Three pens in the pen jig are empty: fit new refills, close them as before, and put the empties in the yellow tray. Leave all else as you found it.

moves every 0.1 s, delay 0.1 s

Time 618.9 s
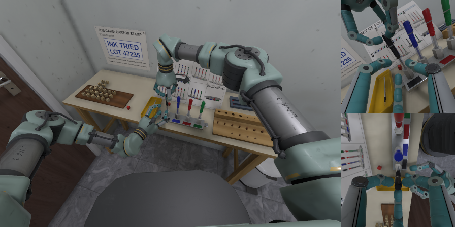C548 R493610375500600500428500431020t500482632i516509632m485509632e545543327 L486626366552500585585500448036t500526647i522487647m478487647e402581305

R511470495 L549499483
R529467490i500500501e532483499 L567499477
R551474484 L575499481
R569485478 L573498495e561516513
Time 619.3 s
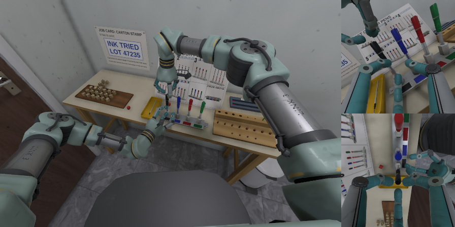C548 R497602373500600500428501431021t500481633i516509633m484509632e553538326 L500626361552500585585500448036t500526647i522487647m478487647e414587308

R572498477 L560498510
R562513480 L543498520
R543523485 L526498520
R523528491 L512498514
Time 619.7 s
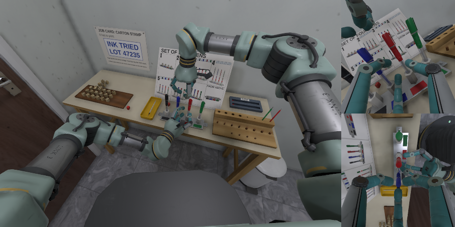C548 R518603374500600501427500431021t500481633i516509633m484509632e574540330 L518628371553500585585500447036t500526647i522487647m478487647e428591319

R509524495
hold
hold
R500501498500501500500
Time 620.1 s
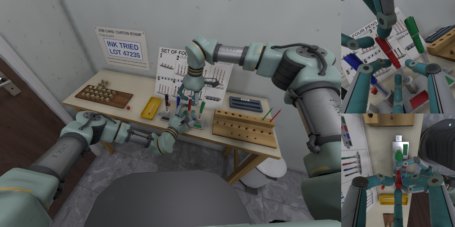C548 R522611373500600500427500431021t500481633i516509633m484509632e577544329 L520628373553500585585500447036t500526647i522487647m478487647e430590319

hold
hold
hold
hold
hold
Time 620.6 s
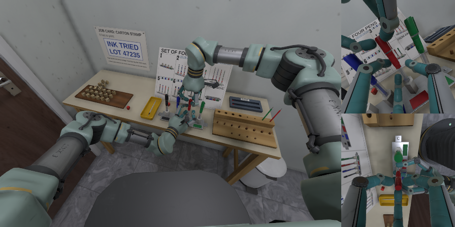C548 R522611373500600500427500432021t500481633i516509633m484509632e577544329 L520628373553500585585500447036t500526647i522487647m478487647e430590319

R498499499 L498499498
R497499499
L498499498
hold
R499499499
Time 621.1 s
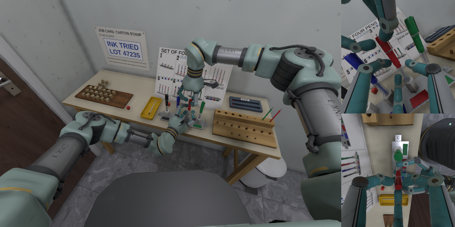C548 R521611373500600500427500432021t500481633i516509633m484509632e577544329 L520628373553500585585500447036t500526647i522487647m478487647e430590319

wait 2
Rt500505500i495497500m504498501 Lt500495500i495503500m504502500
hold
Rt500505500i495497500 Lt500495500i495503500m504502500
Rt500505500i495497500m505497500 Lt500495500i495503500m504503500
